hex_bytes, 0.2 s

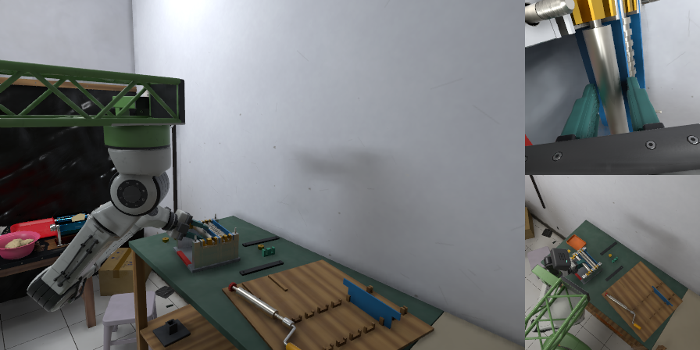R -212 471 1127, 75 47 47, 39 -88 25, 35. Base. Camera 569, 1 21 98, 100 -4 0

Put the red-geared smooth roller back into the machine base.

8027FD8048008008009FB800800800
